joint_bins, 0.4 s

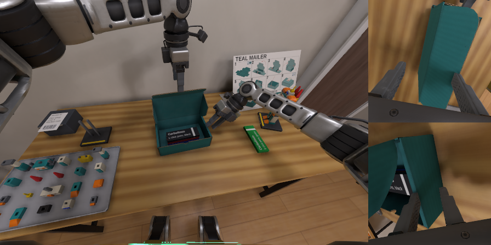R joints 58 37 -65 75 100 -76 14, 487 -126 832, -13 58 -81, 19 -78 -59, 32. L joints 106 8 -98 63 106 -92 -23, 520 22 1032, 1 0 -100, -97 -23 -1, 73. Torso joints 391. Base. Head 0 48. Camera 114 0 1262, 67 0 -74, 0 -100 0

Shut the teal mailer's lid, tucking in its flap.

128 129 128 131 128 129 129 70 115 132 126 140 121 139 135 167 128 128 128 128 128 128
